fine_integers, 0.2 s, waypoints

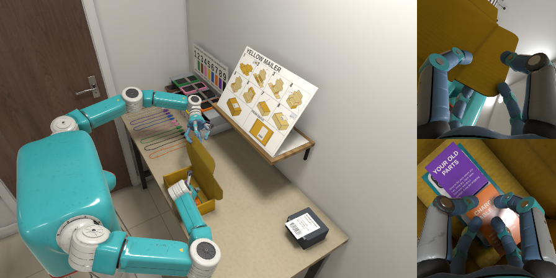R 438 -39 899, 36 42 -83, 15 -91 -39, 27, tips 0 -22 123, 22 0 123, 0 18 121, -17 0 121. L 542 82 1101, -33 -92 -23, 91 -38 19, 52, tips 0 32 123, 32 0 123, 0 -34 123, -31 0 123. Base. Camera 152 -762 1900, 35 67 -65, 89 -46 0
43763,-3874,89948,-26559,-927,-5487,2670,0,-2245,12310,2191,0,12304,0,1765,12110,-1749,0,12119,54212,8212,110147,17217,9717,-11901,5193,0,3176,12340,3203,0,12326,0,-3357,12341,-3148,0,12313,0,0,0

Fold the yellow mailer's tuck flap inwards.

43707,-3923,89208,-26589,-906,-5398,3576,0,-2225,12277,2226,0,12347,0,2714,12511,-2698,0,12521,53464,8193,110416,18100,8377,-9758,5011,0,3201,12263,3188,0,12315,0,-3151,12313,-3188,0,12325,-3,0,0
